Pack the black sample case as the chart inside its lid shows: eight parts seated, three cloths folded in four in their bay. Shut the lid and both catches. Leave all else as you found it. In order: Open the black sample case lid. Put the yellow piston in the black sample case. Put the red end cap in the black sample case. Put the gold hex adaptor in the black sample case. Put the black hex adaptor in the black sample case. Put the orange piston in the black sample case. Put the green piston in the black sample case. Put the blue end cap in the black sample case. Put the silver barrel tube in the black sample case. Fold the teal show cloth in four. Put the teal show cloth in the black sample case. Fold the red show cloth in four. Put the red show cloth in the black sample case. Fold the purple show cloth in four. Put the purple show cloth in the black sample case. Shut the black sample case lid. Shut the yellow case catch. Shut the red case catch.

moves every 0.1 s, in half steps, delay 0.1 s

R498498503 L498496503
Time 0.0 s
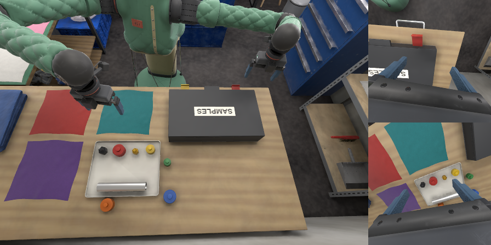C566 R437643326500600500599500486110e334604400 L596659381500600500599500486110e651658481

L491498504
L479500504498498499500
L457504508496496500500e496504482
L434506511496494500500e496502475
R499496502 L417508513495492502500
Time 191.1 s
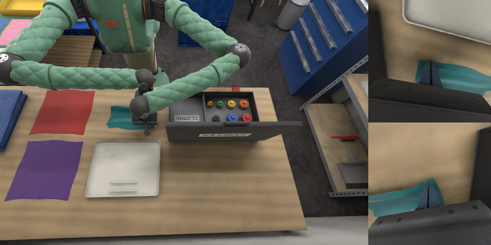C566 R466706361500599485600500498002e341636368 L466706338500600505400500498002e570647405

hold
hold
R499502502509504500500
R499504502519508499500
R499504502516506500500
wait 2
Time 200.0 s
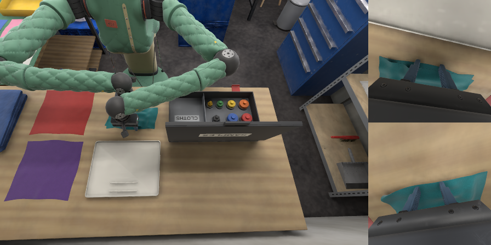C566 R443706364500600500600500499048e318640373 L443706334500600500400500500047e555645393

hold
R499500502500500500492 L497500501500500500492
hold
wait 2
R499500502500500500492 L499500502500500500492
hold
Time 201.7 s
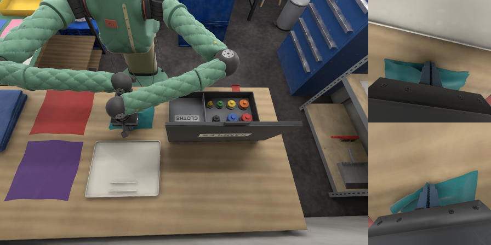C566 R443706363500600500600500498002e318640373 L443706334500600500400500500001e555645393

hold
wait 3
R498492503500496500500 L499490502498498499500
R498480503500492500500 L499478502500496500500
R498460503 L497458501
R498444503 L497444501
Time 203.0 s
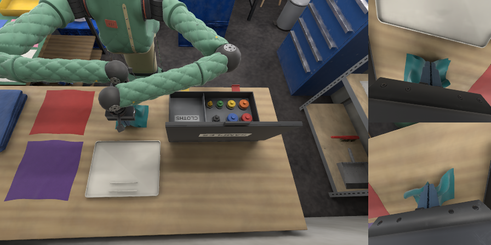C566 R443688363500600499600500502002e317632374 L443688334500600501400500498001e554638394

R498438503 L499436502e490478497
R498448503 L499448502e490480497
R498456503 L500454500502500501500e490484497
R499470502 L498468499
R499480502 L497480501
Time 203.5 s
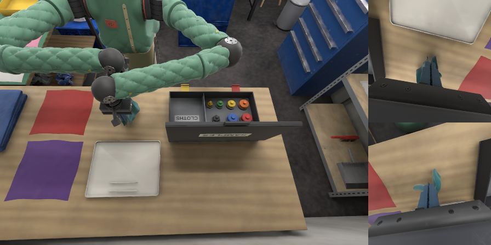C566 R443675364500600498600500502002e317624376 L444675334500600502400500498001e553631394

hold
R498496503 L499494502
hold
hold
hold
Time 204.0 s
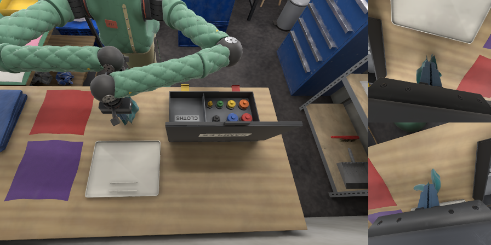C566 R443674363500600498600500502002e318623376 L443674334500600502400500498001e553631394

hold
hold
hold
hold
hold
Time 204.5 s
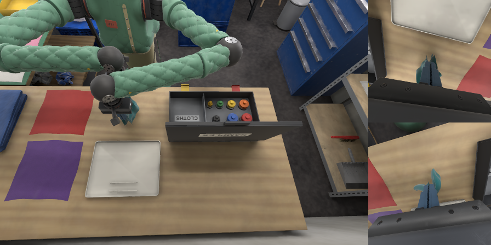C566 R443674363500600498600500502002e317623376 L443674334500600502400500498001e553631394

hold
hold
hold
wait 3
B499507500
B497520499
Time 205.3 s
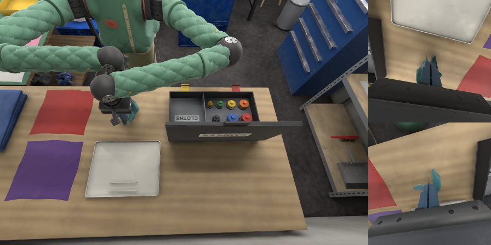C566 R443674363500600498600500502002e317623376 L443674334500600502400500498001e553631394

B494533498
B492543499
B492548500
B492548499
R496498500500500500500 B493541499
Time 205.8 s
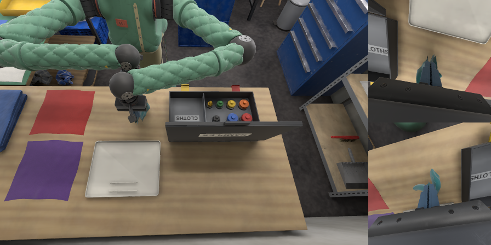C566 R460674367500600498600500502002e335623379 L460674337499600502400500498001e570631397

B496529500
hold
R492498502
hold
hold
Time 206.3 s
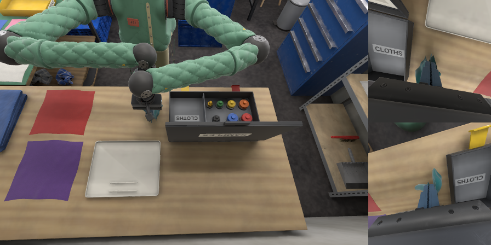C566 R471674368500600498600500501002e345623382 L472674339500600502400500499001e581630398

hold
hold
hold
hold
hold
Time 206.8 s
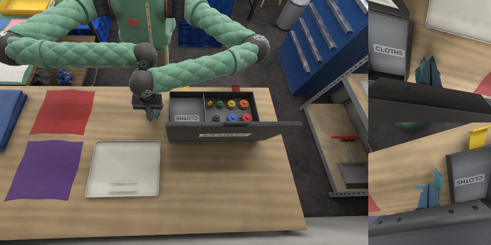C566 R472674369500600498600500502002e346623381 L472674339499600502400499499001e582631399

hold
hold
R499498502
hold
hold
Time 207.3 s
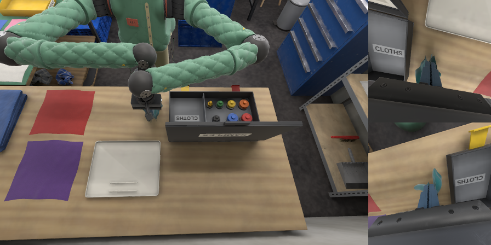C566 R472674369500600498600500501002e346623381 L472674339500600502400500499001e582631399

hold
R498496503
hold
hold
hold
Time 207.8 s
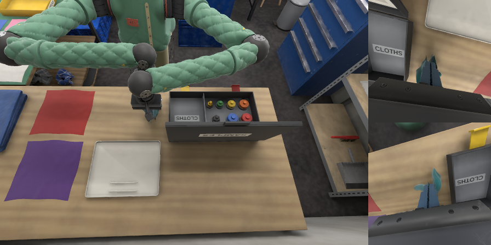C566 R471674369500600498600500501002e346623382 L472674339500600502400500499001e582631399

hold
hold
hold
hold
hold
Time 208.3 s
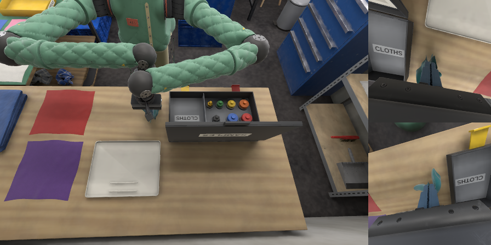C566 R471674369500600498600500501002e346623382 L472674339500600502400500499001e582631399

hold
hold
L499498502
R504498505499500502500 L505498503
R511500504498498503500 L511498504497498501500
